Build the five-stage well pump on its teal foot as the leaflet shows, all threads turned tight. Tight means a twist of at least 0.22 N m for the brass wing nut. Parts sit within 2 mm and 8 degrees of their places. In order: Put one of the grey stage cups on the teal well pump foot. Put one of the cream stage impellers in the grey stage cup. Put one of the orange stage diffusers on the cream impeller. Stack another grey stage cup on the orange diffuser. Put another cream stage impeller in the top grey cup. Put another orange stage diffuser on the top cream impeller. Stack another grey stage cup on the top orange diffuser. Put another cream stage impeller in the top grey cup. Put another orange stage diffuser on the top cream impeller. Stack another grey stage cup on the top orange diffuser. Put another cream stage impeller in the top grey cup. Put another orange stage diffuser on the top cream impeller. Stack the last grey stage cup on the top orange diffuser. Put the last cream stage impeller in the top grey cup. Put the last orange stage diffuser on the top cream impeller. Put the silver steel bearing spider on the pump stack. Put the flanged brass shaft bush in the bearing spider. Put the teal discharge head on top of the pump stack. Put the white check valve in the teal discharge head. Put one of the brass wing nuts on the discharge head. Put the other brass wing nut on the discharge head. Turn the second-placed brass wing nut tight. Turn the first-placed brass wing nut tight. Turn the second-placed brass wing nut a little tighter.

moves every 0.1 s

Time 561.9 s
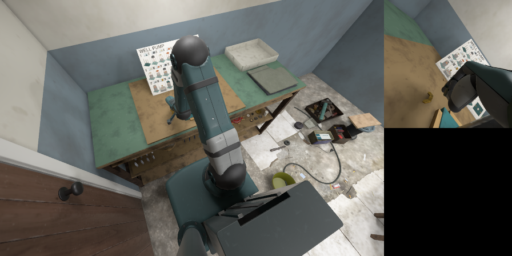C560 R470679394493591540447462576000t521544580i517547624m506543574e501555334 E476560

R502504503499504505500
R504507505499506508500
R505509506499508511500
R505508506499507510500
R503505504499504506500
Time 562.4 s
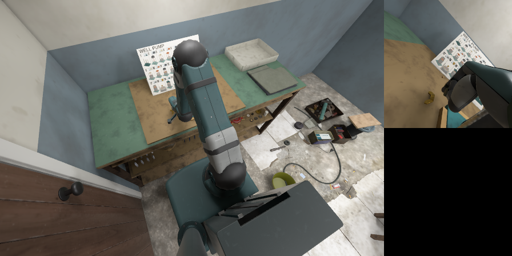C560 R471682397484590540461457582000t521544580i517547624m506543574e501560338 E476560

R502502502500502503500
R501501501
hold
R500500501500500501500
hold
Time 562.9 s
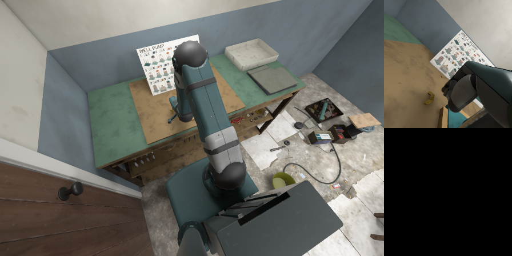C560 R471683397482590540464456582000t521544580i517547624m506543574e501561339 E476560

hold
R501500500500500500500
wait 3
R499507500
R499513499
R500516500
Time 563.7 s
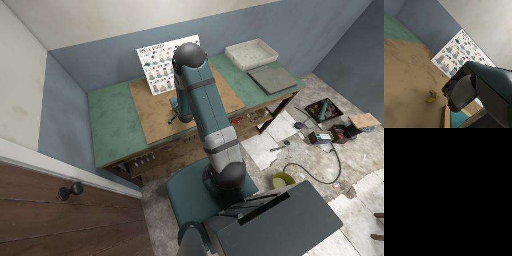C560 R471685397482590540464456582000t521544580i517547624m506543574e500564341 E476560

R500514500
R500511500
R499507500
R498504499
R496501499500499500500
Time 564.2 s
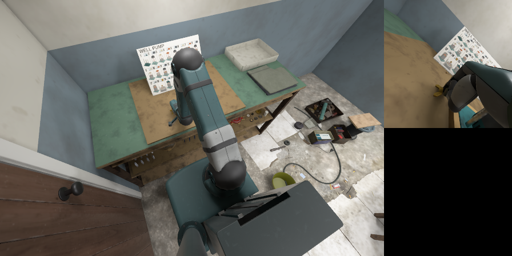C560 R471691397482590540464456582000t521544580i517547624m506543574e499568343 E476560

R495500500
R494500499500499500500
R494500498500498500500
R494500497
R495500496
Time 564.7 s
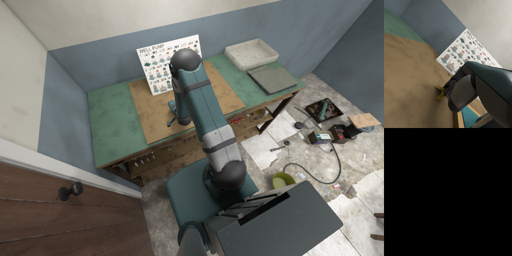C560 R468691396481590540462456581000t521544580i517547624m506543574e498568343 E476560

R495500495500499500500
R496499495500499500500
R497499494500499500500
R498500493500499500500
R499501493
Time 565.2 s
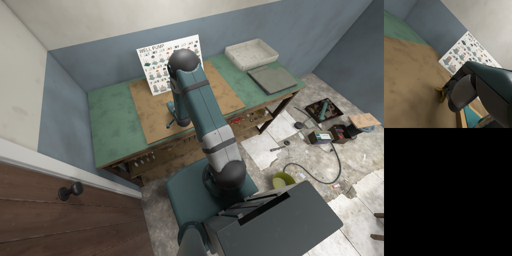C560 R466690393480590539460456580000t521544580i517547624m506543574e496568342 E476560

R500500494500499500500
R501500494
R502500494
R502500495
R500499497
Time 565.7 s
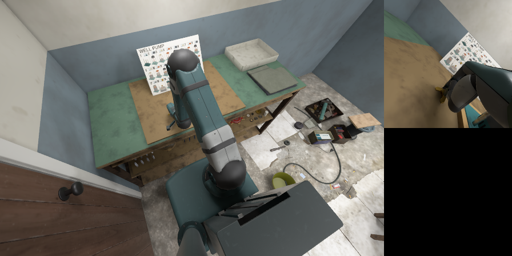C560 R467691390480590539459456580000t521544580i517547624m506543574e496568342 E476560

R498498499
R498492500
R499486500
R500484500
R500487500
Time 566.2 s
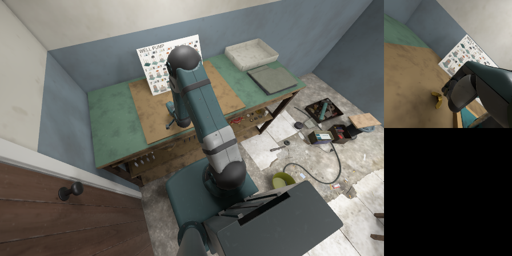C560 R466686390480590539459456580000t521544580i517547624m506543574e497564339 E476560

R500491500
R500495500
R500497500
hold
hold
hold
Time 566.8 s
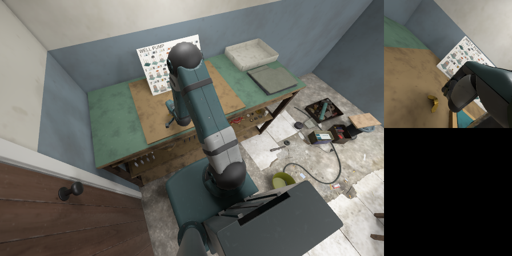C560 R466683390480590539459456580000t521544580i517547624m506543574e498561337 E476560

R501497495
R503494490500499500500
R503493488
R503494490
R502496493
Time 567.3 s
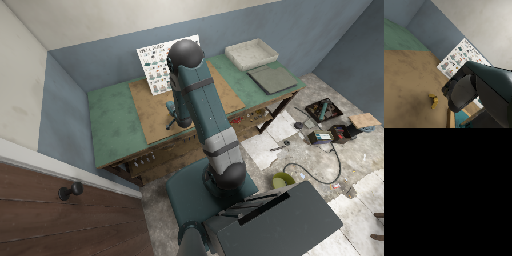C560 R467680386479590539459456580000t521544580i517547624m506543574e498558335 E476560

R501498496
hold
R500499499
hold
hold
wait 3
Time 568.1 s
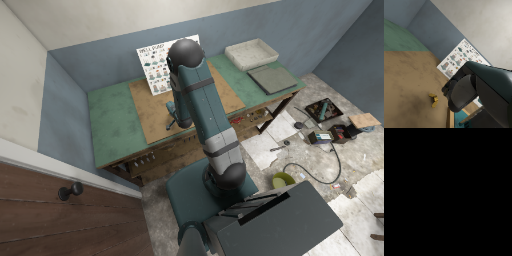C560 R468680385479590539458456580000t521544580i517547624m506543574e498558335 E476560

R500507500
R500514500
R500517500
R501515500
R501511500
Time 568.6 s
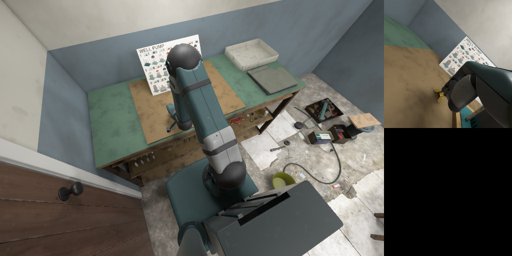C560 R468686385479590539459456580000t521544580i517547624m506543574e496563338 E476560

R501507501
R501503502
R501503503
R502502504500501500500
R503502505
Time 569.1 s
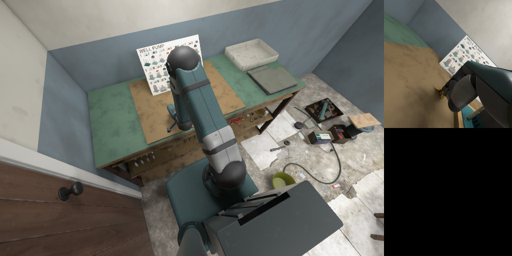C560 R468687386480590539459455580000t521544580i517549625m506543574e496565340 E476560

R503501505499501500500
R503500505499501499500
R503500506
R503500506500501500500
R502501506
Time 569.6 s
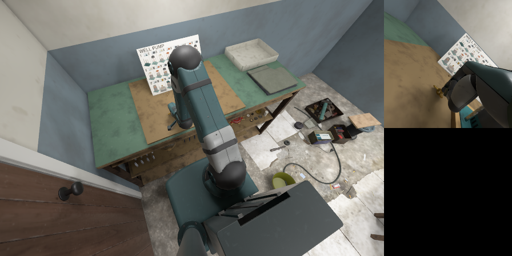C560 R469687389481590539460456581000t521544580i517547624m506543574e498564340 E476560

R502501505500501500500i500502501
R503501505500501500500
R503501505
R502501505500501500500
R502500505
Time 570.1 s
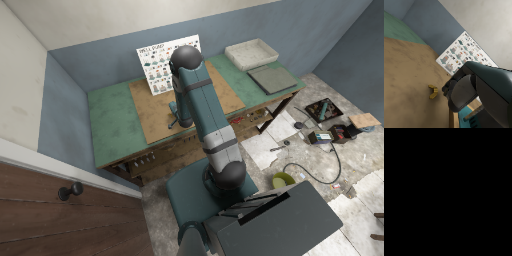C560 R470688391481590540462456581000t521544580i517549625m506543574e498565341 E476560

R502498504i500499500
R502497503
R501496502
R501495502500500500500
R501490501
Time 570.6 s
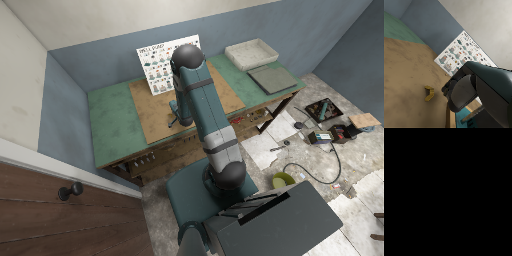C560 R471686393482590540462456582000t521544580i518547624m506543574e499564340 E476560

R501485501
R500484500
R500486500
R500491500
R500495500
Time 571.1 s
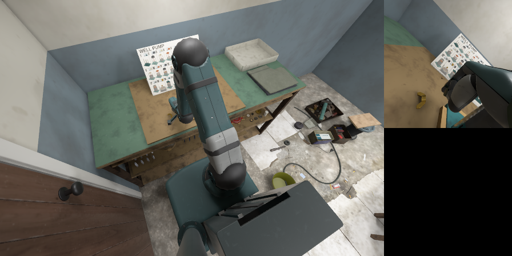C560 R471680393482590540462456582000t521544580i518547624m506543574e501558337 E476560

hold
R500499500
hold
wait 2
R498501496
R495503492500498500500
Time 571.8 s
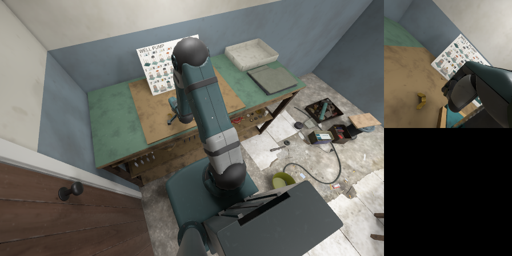C560 R471679392481590540462456581000t521544580i518547624m506543574e501557336 E476560

R493506488500497500500
R492507486500497500500
R492508486500497500500
R493509488500497500500
R495509493
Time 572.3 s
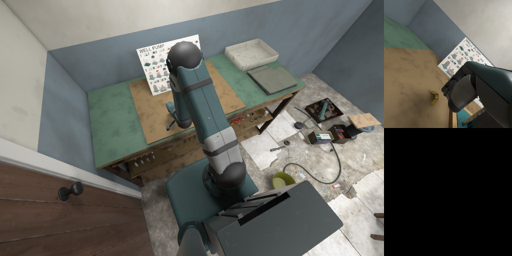C560 R467683386480590539458456579000t521544580i518547624m506543574e497560337 E476560

R498507497
R499505499
hold
R500501500
hold
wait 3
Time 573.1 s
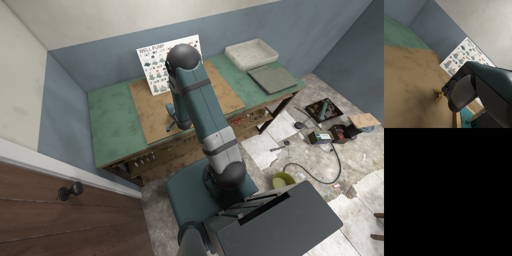C560 R467685385480590539458456579000t521544580i518547624m506543574e496562338 E476560

R500502499
R500504499
R500505499
R500505500
R500504500
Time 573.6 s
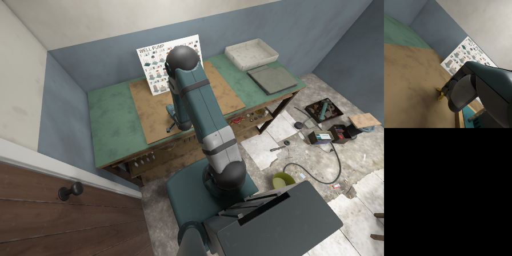C560 R467687385479590539458456579000t521544580i518547624m506543574e496564339 E476560

R500503500
R501502501
R502502502500501500500i500501500
R502502503
R503502503i499501500
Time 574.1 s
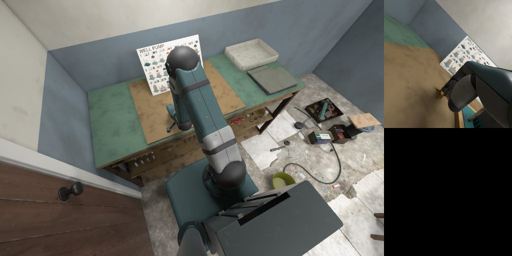C560 R467687386480590539458456579000t521544580i518547624m506543574e496565339 E476560

R503502503499501500500i499502501
hold
R501501501i499503501
R501501501i499500500
Ri500499500
